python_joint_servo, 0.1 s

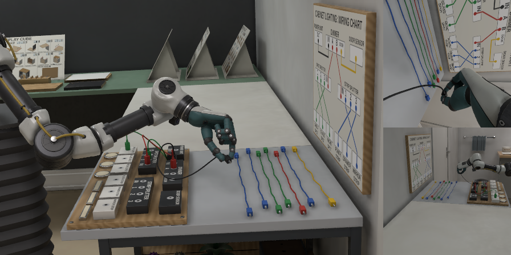R joints 18 37 89 -10 -70 6, 493 -593 942, -11 -65 -75, 95 -29 11, 1, tips 15 34 124, 16 58 126, 7 44 66, -10 40 59, -21 40 53. Torso joints 346. Base. Camera -210 -1708 1363, 46 85 -25, 87 -49 -6
arm.servo_j([0.322, 0.642, 1.547, -0.179, -1.221, 0.104])
arm.gripper.move(0.001)
arm.move_thumb(0.015, 0.034, 0.124)
arm.move_index(0.016, 0.058, 0.126)
arm.move_middle(0.007, 0.044, 0.066)
arm.move_ring(-0.010, 0.040, 0.059)
arm.move_little(-0.021, 0.040, 0.053)
torso.move(0.346)
base.move(0.000, 0.000, 0.000)

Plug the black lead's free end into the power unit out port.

arm.servo_j([0.366, 0.673, 1.712, -0.132, -1.369, 0.222])
arm.gripper.move(0.000)
arm.move_thumb(0.017, 0.047, 0.120)
arm.move_index(0.018, 0.046, 0.122)
arm.move_middle(0.007, 0.045, 0.064)
arm.move_ring(-0.010, 0.041, 0.057)
arm.move_little(-0.021, 0.041, 0.052)
